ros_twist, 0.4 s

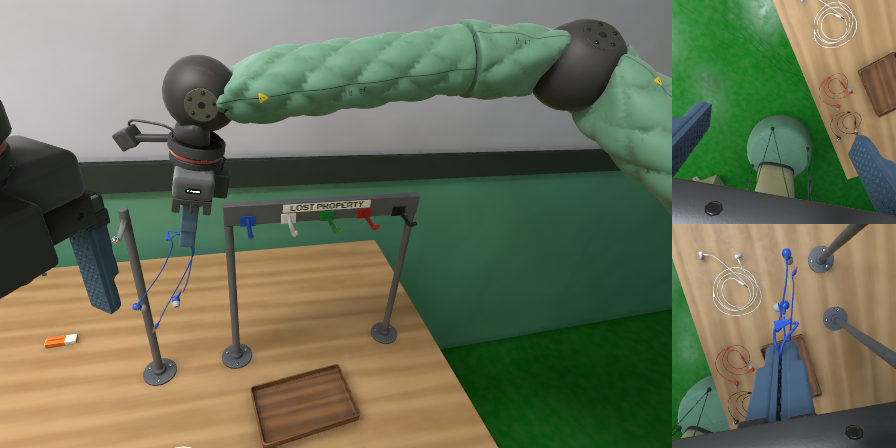R 981 -125 425, 15 11 -98, 61 -79 1, 1. L 851 163 557, 0 0 -100, 0 -100 0, 110. Camera 628 246 774, 27 -80 -54, -92 -38 9

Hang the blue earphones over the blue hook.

right_twist: {linear: {x: -0.131, y: -0.121, z: -0.019}, angular: {x: 0.00, y: 0.00, z: 0.00}}
right_gripper: {position: 0.000}
left_twist: {linear: {x: 0.000, y: 0.000, z: 0.002}, angular: {x: 0.00, y: 0.00, z: 0.00}}
left_gripper: {position: 0.110}
